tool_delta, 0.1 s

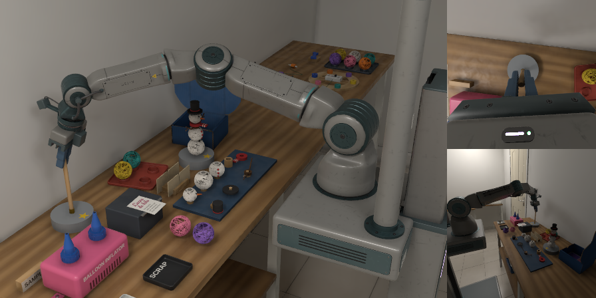R -443 760 1388, -31 95 9, 29 1 96, 11. Base. Camera 952, 0 46 89, 100 1 0

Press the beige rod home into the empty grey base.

R500500499500500500489 B500500500
